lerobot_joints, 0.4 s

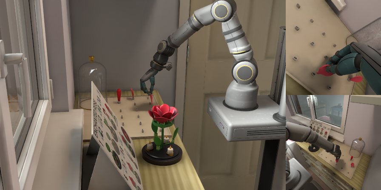R joints 22 17 -12 118 41 28 -66, 429 -175 102, -17 0 -99, 99 1 -17, 0, tips 12 35 105, 19 44 105, 3 46 105. Torso joints 586. Base. Camera 671 1375 711, -13 -92 -37, -99 13 1
{"j1.pos": 21.6, "j2.pos": 16.7, "j3.pos": -11.7, "j4.pos": 118.2, "j5.pos": 40.6, "j6.pos": 27.6, "j7.pos": -66.1, "grip.pos": 0, "thumb_x.pos": 12.4, "thumb_y.pos": 35.0, "thumb_z.pos": 104.9, "index_x.pos": 19.0, "index_y.pos": 44.0, "index_z.pos": 105.4, "middle_x.pos": 3.3, "middle_y.pos": 45.8, "middle_z.pos": 104.9, "t1.pos": 586.5, "forward.pos": 0.0, "left.pos": 0.0, "turn_left.pos": 0.0}

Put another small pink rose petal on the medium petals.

{"j1.pos": 18.6, "j2.pos": 16.0, "j3.pos": -12.8, "j4.pos": 118.6, "j5.pos": 38.1, "j6.pos": 26.2, "j7.pos": -60.4, "grip.pos": 0, "thumb_x.pos": 14.4, "thumb_y.pos": 44.0, "thumb_z.pos": 101.9, "index_x.pos": 17.0, "index_y.pos": 37.4, "index_z.pos": 103.3, "middle_x.pos": 3.6, "middle_y.pos": 42.7, "middle_z.pos": 103.3, "t1.pos": 586.5, "forward.pos": -0.2, "left.pos": 0.1, "turn_left.pos": 0.0}
